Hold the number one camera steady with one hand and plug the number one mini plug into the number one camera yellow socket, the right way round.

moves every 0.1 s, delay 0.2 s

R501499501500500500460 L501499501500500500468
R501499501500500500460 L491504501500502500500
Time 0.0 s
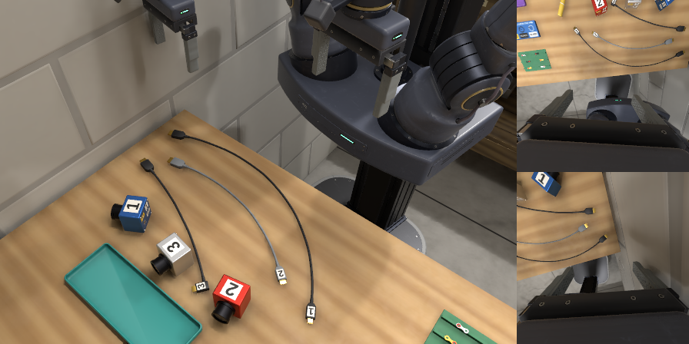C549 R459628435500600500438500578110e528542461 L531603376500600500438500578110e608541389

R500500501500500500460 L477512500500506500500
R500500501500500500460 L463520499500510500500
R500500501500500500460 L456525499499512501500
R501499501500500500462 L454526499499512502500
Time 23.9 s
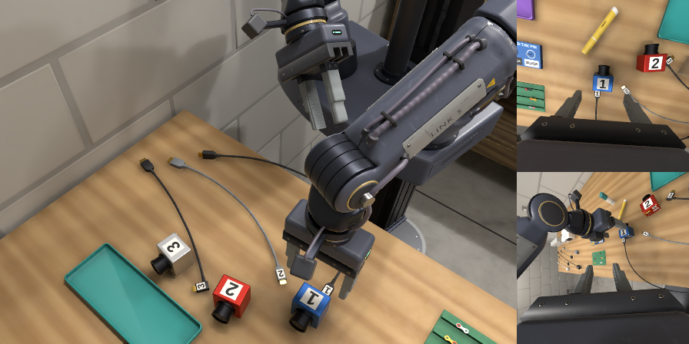C549 R525613369525564427445571543035e554543469 L521654329498600497417500556078e580553363

hold
hold
hold
hold
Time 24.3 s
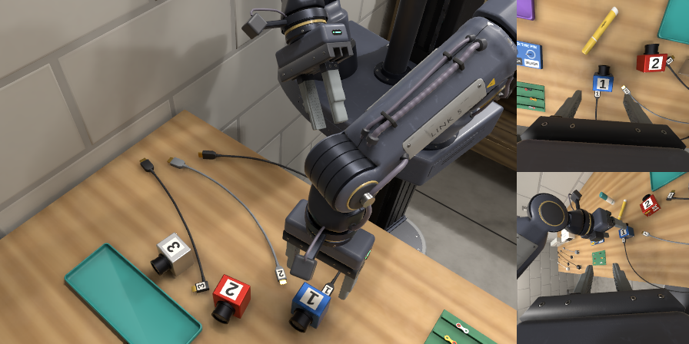C549 R525613369525564427445571543035e554543469 L521654329498600497417500556078e580553363

hold
hold
hold
hold
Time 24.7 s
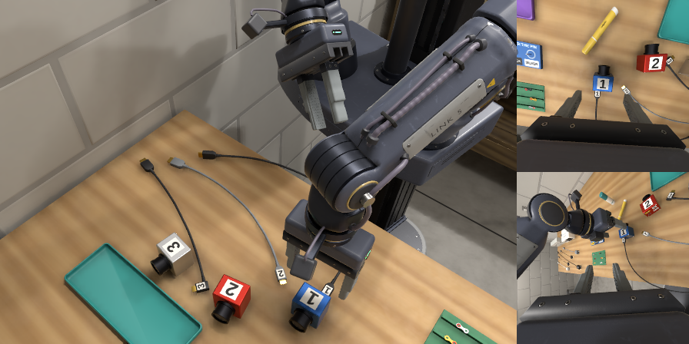C549 R525613369525564427445571543035e554543469 L521654329498600497417500556078e580553363

done
